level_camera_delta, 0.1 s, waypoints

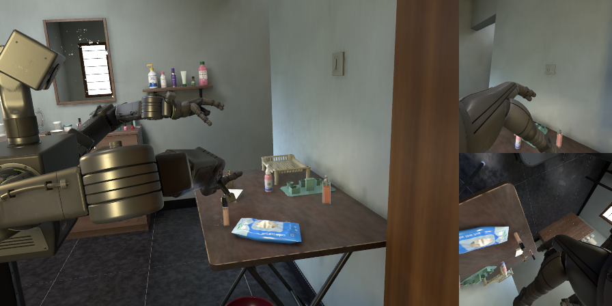R -26 280 882, 58 16 80, -72 56 41, 61, tips 13 -11 103, 13 89 104, 5 36 62, -9 33 56, -18 33 50. L -54 125 1137, 86 50 -14, -38 43 -82, 81, tips 13 11 103, 20 -89 104, 5 -89 105, -8 -33 55, -18 -33 50. Base. Camera 1252, -1 22 98, 100 6 0

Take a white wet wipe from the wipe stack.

R568468532551559589501t500500500i501500500m500500500r500500499l500500500 L500500500500500500500t500500500i500500500m500500500r500500500l500500500 B500500500
